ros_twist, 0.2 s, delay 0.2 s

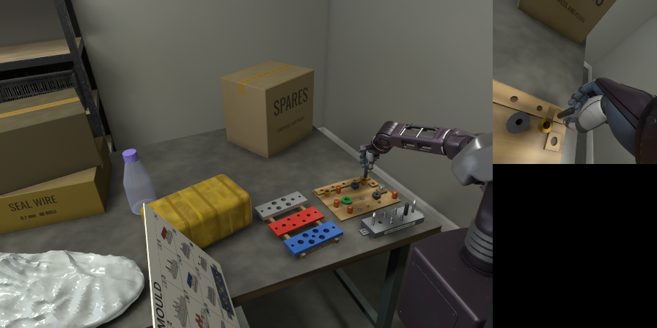R 699 -178 60, 0 0 -100, 99 -11 0, 21, tips 12 22 104, 20 56 105, 6 56 106, -9 34 55, -18 33 50. Base. Camera -256 405 741, 84 -14 -52, -20 -98 -7

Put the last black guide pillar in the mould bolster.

twist: {linear: {x: -0.001, y: -0.001, z: -0.003}, angular: {x: 0.00, y: 0.00, z: 0.00}}
gripper: {position: 0.019}
thumb: {thumb_x: 0.000, thumb_y: 0.013, thumb_z: 0.000}
index: {index_x: -0.001, index_y: -0.010, index_z: -0.001}
middle: {middle_x: 0.000, middle_y: -0.015, middle_z: 0.000}
ring: {ring_x: 0.000, ring_y: 0.000, ring_z: 0.000}
little: {little_x: 0.000, little_y: 0.000, little_z: 0.000}
cmd_vel: {linear: {x: 0.000, y: 0.000}, angular: {z: 0.00}}
